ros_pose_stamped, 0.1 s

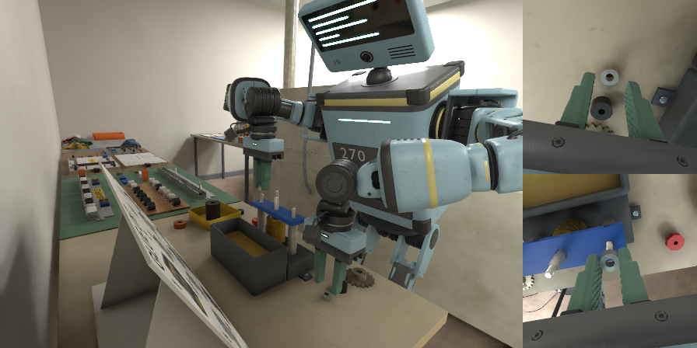R 471 -65 177, 0 0 -100, 1 -100 0, 19. L 487 180 38, 1 -1 -100, 1 -100 1, 32. Base. Camera 874 472 369, -58 -78 -24, -80 59 2
right_pose: {position: {x: 0.4709, y: -0.0647, z: 0.1766}, orientation: {x: -1.000, y: -0.003, z: 0.001, w: 0.001}}
right_gripper: {position: 0.0189}
left_pose: {position: {x: 0.4875, y: 0.1805, z: 0.0380}, orientation: {x: 1.000, y: 0.004, z: 0.006, w: 0.006}}
left_gripper: {position: 0.0319}
base: {forward: 0.0000, left: 0.0000, turn_left: 0.000}

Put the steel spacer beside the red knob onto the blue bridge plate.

right_pose: {position: {x: 0.4709, y: -0.0647, z: 0.1682}, orientation: {x: -1.000, y: -0.003, z: 0.001, w: 0.001}}
right_gripper: {position: 0.0109}
left_pose: {position: {x: 0.4875, y: 0.1805, z: 0.0226}, orientation: {x: 1.000, y: 0.004, z: 0.006, w: 0.006}}
base: {forward: 0.0000, left: -0.0001, turn_left: 0.000}
